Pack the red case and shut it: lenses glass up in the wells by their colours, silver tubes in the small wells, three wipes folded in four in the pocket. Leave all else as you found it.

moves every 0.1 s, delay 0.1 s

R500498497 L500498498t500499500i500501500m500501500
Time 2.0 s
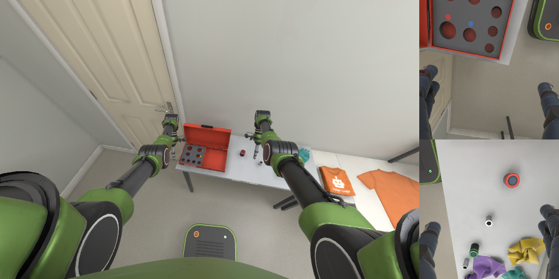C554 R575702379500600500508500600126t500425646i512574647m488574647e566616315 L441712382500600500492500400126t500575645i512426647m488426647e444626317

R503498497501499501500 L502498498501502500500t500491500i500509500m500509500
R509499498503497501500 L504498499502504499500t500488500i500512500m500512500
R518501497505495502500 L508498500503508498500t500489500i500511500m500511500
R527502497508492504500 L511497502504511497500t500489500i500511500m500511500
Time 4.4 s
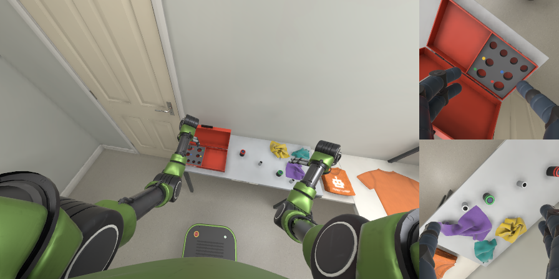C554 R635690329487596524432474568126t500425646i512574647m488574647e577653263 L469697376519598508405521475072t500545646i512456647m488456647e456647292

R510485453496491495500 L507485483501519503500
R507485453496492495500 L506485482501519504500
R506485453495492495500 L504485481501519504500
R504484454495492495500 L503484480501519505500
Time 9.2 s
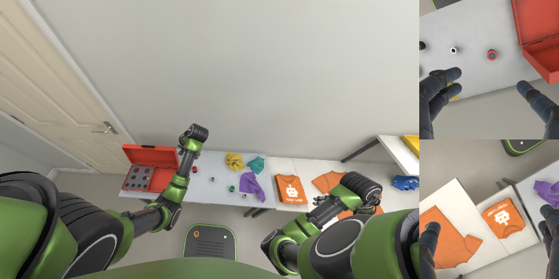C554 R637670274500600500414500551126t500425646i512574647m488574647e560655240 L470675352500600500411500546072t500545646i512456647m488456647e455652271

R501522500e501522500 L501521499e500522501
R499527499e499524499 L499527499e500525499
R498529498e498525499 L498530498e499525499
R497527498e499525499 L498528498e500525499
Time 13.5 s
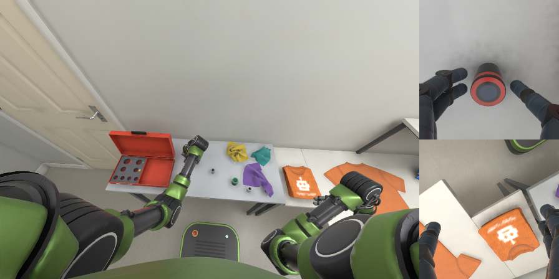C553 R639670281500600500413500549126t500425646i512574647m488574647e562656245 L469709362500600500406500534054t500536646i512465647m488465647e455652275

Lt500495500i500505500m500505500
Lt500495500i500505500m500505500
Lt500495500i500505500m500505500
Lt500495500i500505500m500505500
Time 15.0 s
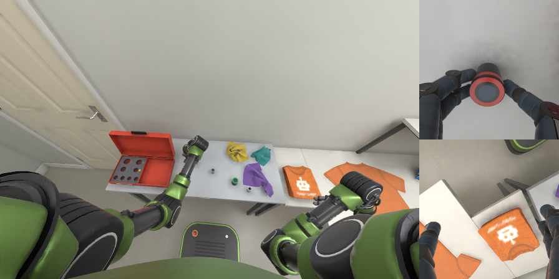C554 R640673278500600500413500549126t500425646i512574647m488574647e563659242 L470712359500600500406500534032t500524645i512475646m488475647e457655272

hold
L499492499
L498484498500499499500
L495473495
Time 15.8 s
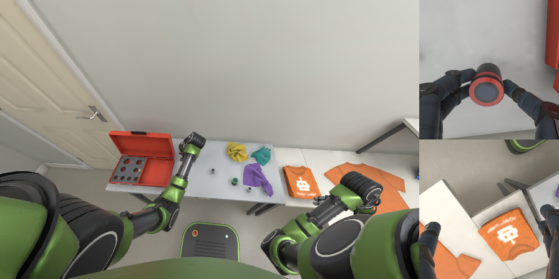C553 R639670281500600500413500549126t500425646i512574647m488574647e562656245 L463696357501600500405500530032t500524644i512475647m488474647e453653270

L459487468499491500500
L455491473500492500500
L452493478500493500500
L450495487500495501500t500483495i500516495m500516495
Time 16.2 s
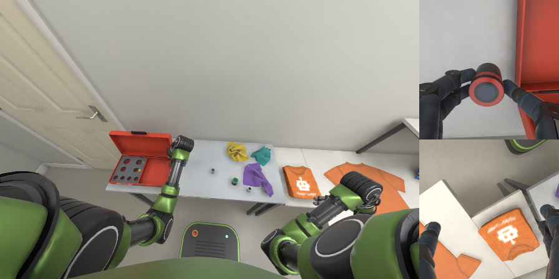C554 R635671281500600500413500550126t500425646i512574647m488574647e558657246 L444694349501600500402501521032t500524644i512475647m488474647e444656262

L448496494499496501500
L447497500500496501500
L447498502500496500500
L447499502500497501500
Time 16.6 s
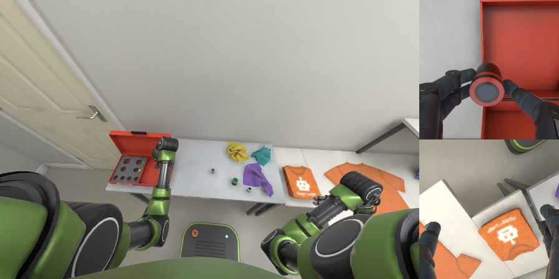C554 R635671281500600500413500550126t500425646i512574647m488574647e558657246 L428693348501600500401501517032t500524645i512475646m488475647e442657261

L447499502500497501500
L447498503500497501500
L447497503500497501500
L447498503500497501500
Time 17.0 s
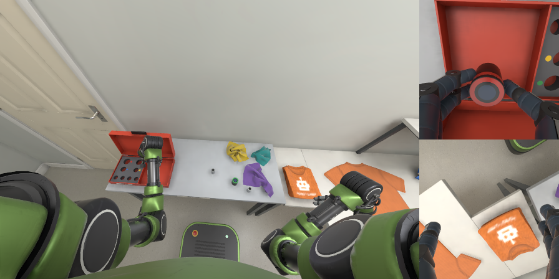C554 R635671281500600500413500550126t500425646i512574647m488574647e558657246 L407692349501600499401501512032t500524645i512475646m488475647e439656265

L447498504501497500500
L447499506501497500500
L447498508501497501500
L449499512500498501500
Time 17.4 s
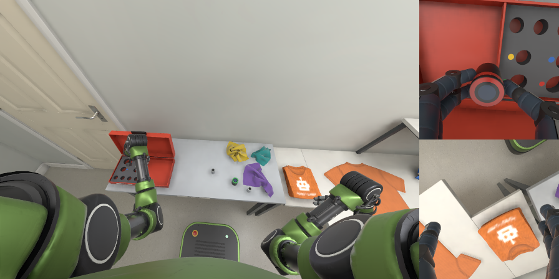C554 R635671281500600500413500550126t500425646i512574647m488574647e558657246 L390692351501600500400501509032t500524645i512475646m488475647e436655269

R500500499 L450498515
L456498515
L462499513500499501500
L472499510
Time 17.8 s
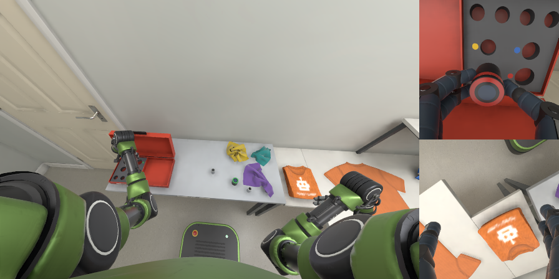C554 R640673278500600500413500549126t500425646i512574647m488574647e563659242 L377694351501600499400501507032t500524645i512475646m488475647e433654273

L480498507
L489498503
hold
hold
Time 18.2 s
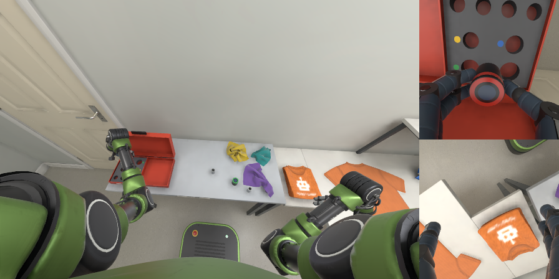C554 R640673277500600500413500549126t500425646i512574647m488574647e564659242 L370694354500600499400500506032t500524645i512475646m488475646e429651278

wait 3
L501499500
hold
hold
L501498499
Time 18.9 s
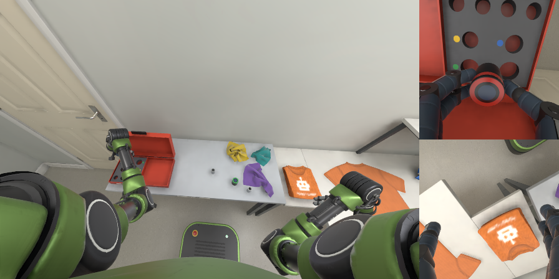C554 R640673278500600500413500549126t500425646i512574647m488574647e563659242 L370694354500600500400500506032t500524645i512475646m488475647e429651278

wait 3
L495502501
L488505503
L481508504501500500500
L477510505
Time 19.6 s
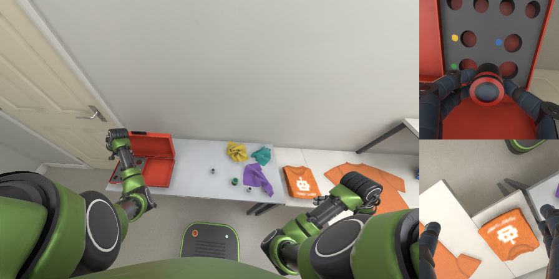C554 R640673278500600500413500549126t500425646i512574647m488574647e563659242 L368695355500600500400500506032t500524645i512475646m488475646e427650280

L476514505
L479517505
L487517502
L494515501
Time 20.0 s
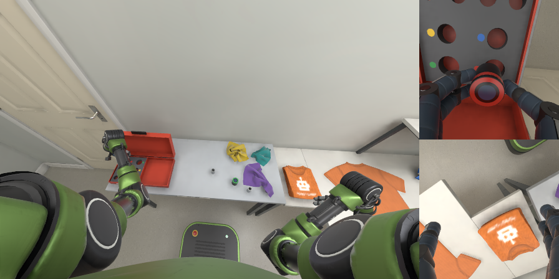C554 R640673277500600500413500549126t500425646i512574647m488574647e564659242 L361700357500600500400500506032t500524645i512475646m488475646e424648282

L499509499
hold
hold
hold
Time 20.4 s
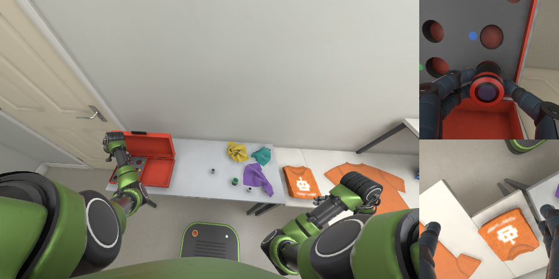C554 R640673277500600500413500549126t500425646i512574647m488574647e564659242 L359704357500600500400500506032t500524645i512475646m488475646e423648283

hold
L500500499
hold
L500501499
L500502499
L500503499
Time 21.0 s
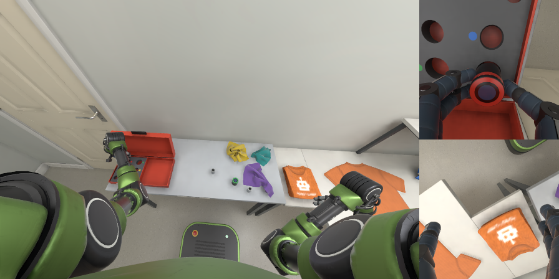C554 R640673277500600500413500549126t500425646i512574647m488574647e564659242 L359705357500600500400500506032t500524645i512475646m488475646e423648283

L501503499
L501503499
L501504499500501500500
L500504499
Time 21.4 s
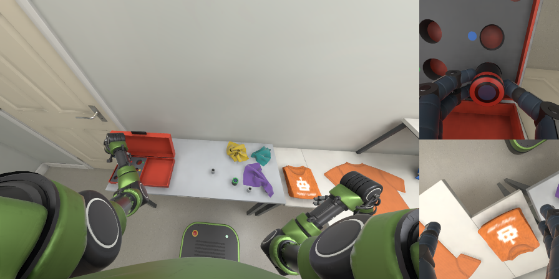C554 R640673277500600500413500549126t500425646i512574647m488574647e564659242 L359707357500600500400500506032t500524645i512475646m488475646e423648283

L500504499
L500503499
L500504499
L500504499
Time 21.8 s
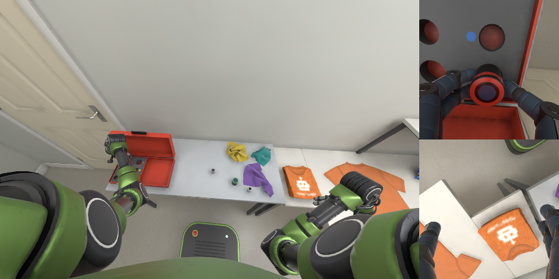C554 R640673277500600500413500549126t500425646i512574647m488574647e564659242 L359708357500600500400500507032t500524645i512475646m488475646e423648283

L500504499
L500503499
L500503499
L501503499
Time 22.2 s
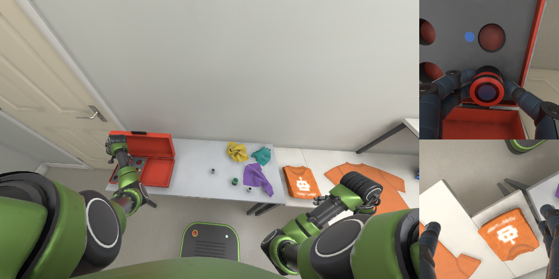C554 R640673277500600500413500549126t500425646i512574647m488574647e564659242 L359710357500600500400500507032t500524645i512475646m488475646e423648283

L501502499
L501501500
L500502499
hold
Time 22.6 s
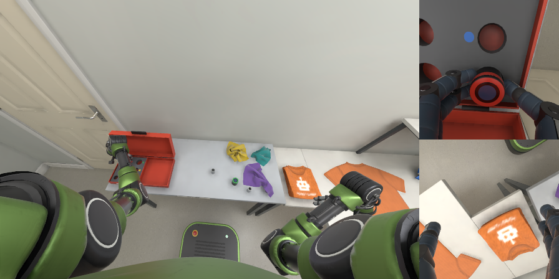C554 R640673277500600500413500549126t500425646i512574647m488574647e563659242 L359711357500600500400500507032t500525645i512475646m488475646e423648283

L500499499
hold
hold
hold
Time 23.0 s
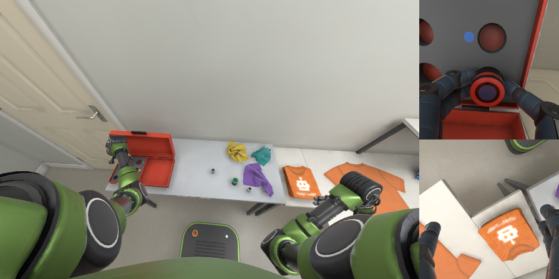C554 R635671281500600500413500550126t500425646i512574647m488574647e558657246 L355709362500600500400500508032t500525645i512476646m488475646e418646288

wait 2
Lt500485495i500514495m500515495
Lt500493498i500507498m500507498
Lt500501500i500499500m500499500
Lt500501500i500498500m500498500
Lt500502500i500497500m500497500
Lt500503500i500496500m500496500
Lt500508500i500493500m500493500
Lm500495500
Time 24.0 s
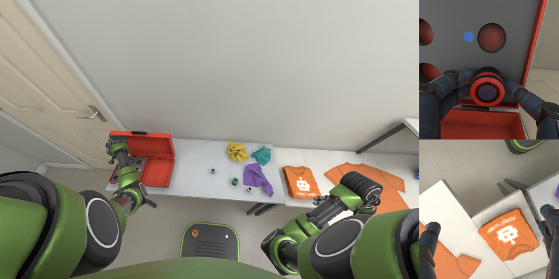C554 R640673278500600500413500549126t500425646i512574647m488574647e563659242 L359711357500600500400500507040t500529645i512471646m488471646e423648283

hold
hold
hold
hold
L501492499t500503500i500497500m500497500
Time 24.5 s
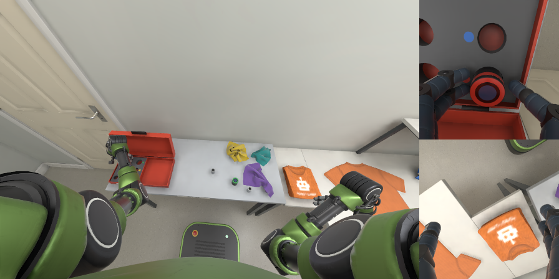C554 R640673278500600500413500549126t500425646i512574647m488574647e563659242 L359711357500600500400500507051t500535645i512467646m488467646e423648283

L501483498
L503472497
L508466494
L521468488
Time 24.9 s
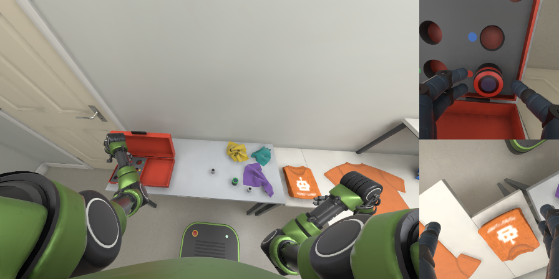C554 R640673277500600500413500549126t500425646i512574647m488574647e564659242 L360703356500600501400500507056t500537645i512464646m488464646e424649282

L535475483500501500500
L545483479500502500500
L548489478
L550494477499503499500
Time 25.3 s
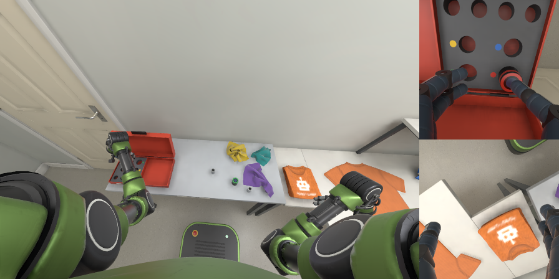C554 R640673277500600500413500549126t500425646i512574647m488574647e564659242 L374696350499600501400499509056t500538645i512464646m488464646e432654273

L550495477
L550496478500503499500
L550496480500503500500
L551497483500504500500
